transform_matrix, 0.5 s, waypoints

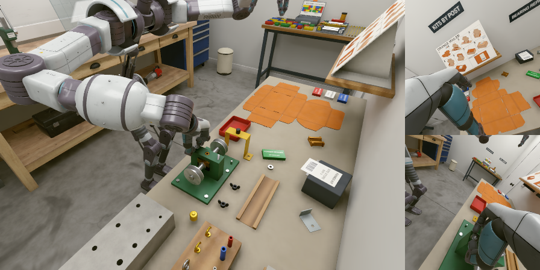R 604 -463 104, 1 0 -100, 16 99 0, 10, tips 24 36 133, 26 79 134, 8 54 93. L 658 164 462, 0 0 -100, -100 0 0, 119, tips 22 14 152, 30 -130 154, 6 -130 154. Base. Camera 876 -1007 656, -32 71 -63, 91 42 0
right matrix: -0.987 0.158 0.008 0.604 0.158 0.987 -0.002 -0.463 -0.008 0.000 -1.000 0.104; gripper: 0.010; thumb: 0.024 0.036 0.133; index: 0.026 0.079 0.134; middle: 0.008 0.054 0.093
left matrix: 0.000 -1.000 0.001 0.658 -1.000 0.000 -0.005 0.164 0.005 -0.001 -1.000 0.462; gripper: 0.119; thumb: 0.022 0.014 0.152; index: 0.030 -0.130 0.154; middle: 0.006 -0.130 0.154
base: 0.000 0.000 0.000

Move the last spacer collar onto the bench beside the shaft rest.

right matrix: -0.987 0.158 0.007 0.604 0.158 0.987 -0.005 -0.464 -0.008 -0.003 -1.000 0.101; gripper: 0.007; thumb: 0.024 0.039 0.132; index: 0.026 0.076 0.135
left matrix: 0.000 -1.000 0.000 0.659 -1.000 0.000 -0.005 0.164 0.005 0.000 -1.000 0.462
